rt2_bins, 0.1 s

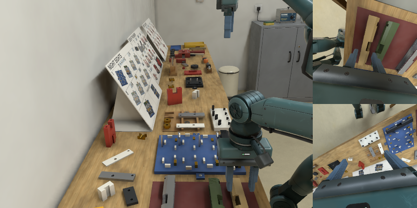R 399 -119 342, 0 0 -100, 0 100 0, 110. L 318 354 58, 0 -1 -100, 97 24 0, 41. Base. Camera 323 894 510, 31 -86 -41, -95 -32 -6

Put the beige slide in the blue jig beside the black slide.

0 128 128 128 128 128 128 0 128 128 125 128 128 128 160 128 128 128
